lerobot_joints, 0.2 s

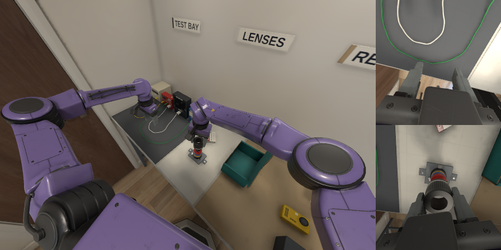R joints 105 -13 71 63 86 93 -140, 475 145 143, 0 -1 -100, 5 -100 1, 51. L joints 136 70 36 96 -49 -93 34, 490 441 150, 0 0 -100, -20 -98 0, 59. Torso joints 792. Base. Camera 123 36 656, 61 30 -73, 43 -90 0
{"right_j1.pos": 104.5, "right_j2.pos": -12.7, "right_j3.pos": 70.6, "right_j4.pos": 63.1, "right_j5.pos": 85.7, "right_j6.pos": 92.6, "right_j7.pos": -139.6, "right_grip.pos": 55, "left_j1.pos": 135.5, "left_j2.pos": 70.3, "left_j3.pos": 35.6, "left_j4.pos": 96.2, "left_j5.pos": -49.0, "left_j6.pos": -93.4, "left_j7.pos": 34.1, "left_grip.pos": 63, "t1.pos": 792.3, "forward.pos": 0.0, "left.pos": 0.0, "turn_left.pos": 0.0}

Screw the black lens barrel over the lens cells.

{"right_j1.pos": 103.4, "right_j2.pos": -12.5, "right_j3.pos": 70.2, "right_j4.pos": 63.9, "right_j5.pos": 85.0, "right_j6.pos": 91.0, "right_j7.pos": -138.6, "right_grip.pos": 40, "left_j1.pos": 135.5, "left_j2.pos": 70.3, "left_j3.pos": 35.6, "left_j4.pos": 96.2, "left_j5.pos": -49.0, "left_j6.pos": -93.4, "left_j7.pos": 34.1, "left_grip.pos": 63, "t1.pos": 792.3, "forward.pos": 0.0, "left.pos": 0.0, "turn_left.pos": 0.0}
